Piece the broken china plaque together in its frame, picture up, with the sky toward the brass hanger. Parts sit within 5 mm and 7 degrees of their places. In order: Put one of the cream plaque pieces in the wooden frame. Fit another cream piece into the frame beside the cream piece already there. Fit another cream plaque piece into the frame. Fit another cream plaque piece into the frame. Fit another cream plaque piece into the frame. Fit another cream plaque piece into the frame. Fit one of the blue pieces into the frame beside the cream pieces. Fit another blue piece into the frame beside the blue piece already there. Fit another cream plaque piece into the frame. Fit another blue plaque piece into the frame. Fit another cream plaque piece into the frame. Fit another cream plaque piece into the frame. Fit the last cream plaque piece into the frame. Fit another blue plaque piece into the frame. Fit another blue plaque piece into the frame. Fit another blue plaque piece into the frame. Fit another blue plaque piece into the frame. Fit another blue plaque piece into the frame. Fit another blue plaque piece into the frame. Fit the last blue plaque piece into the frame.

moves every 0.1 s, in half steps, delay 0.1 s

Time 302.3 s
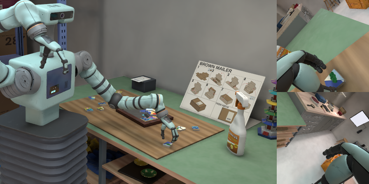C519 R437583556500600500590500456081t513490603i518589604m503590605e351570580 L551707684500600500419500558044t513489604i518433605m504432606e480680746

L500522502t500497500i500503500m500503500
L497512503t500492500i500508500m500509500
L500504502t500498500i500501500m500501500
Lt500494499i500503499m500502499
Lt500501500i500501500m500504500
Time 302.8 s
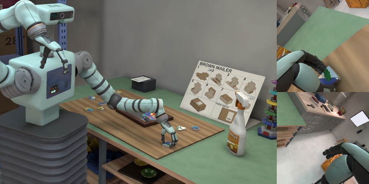C519 R437583556500600500590500456081t513490603i518589604m503590605e351570580 L552711684500600500419500558035t513485605i518437605m504438606e479680746

Li500499500
hold
L498496502t500495500i500501500m500499500
L497486503t501490498i500505499m500500499
L497476505500502500500t501487498i500508499m500501499
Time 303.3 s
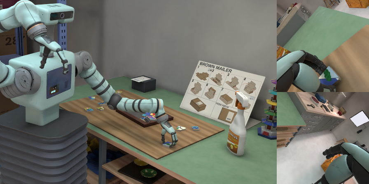C519 R437583556500600500590500456081t513490603i518589604m503590605e351570580 L551711684500600500419500558034t513484605i518437605m504439606e479680746

L496476511500510500500i500506499m500504498
L494480519500516500500i500507499m500505498
L490482529500524500500m500505499
L486484538500532500500t500490498
L485486542500536500500e498488538
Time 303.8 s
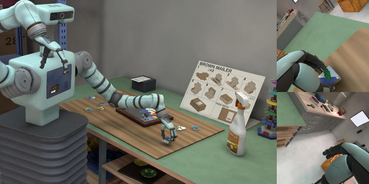C519 R437583556500600500590500456081t513490603i518589604m503590605e351570580 L550706689500600500429500570031t513482604i518438605m504439605e480678753

L487488544500538500500e499488535
L487488544500538502500e501484535
R498498502 L485490544500538502500
L485490542500538500500
L487492542500538500500
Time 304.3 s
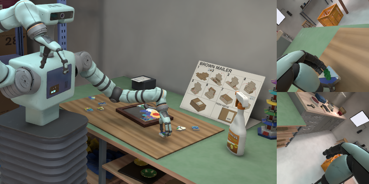C519 R437583556500600500590500456081t513490603i518589604m503590605e351570580 L546703701500600500458500591031t513482604i518438605m504439605e479673763

L485492544500538502500
L485492544500538502500
L485492544500538500500
L485494544500536500500
L485494542500536500500
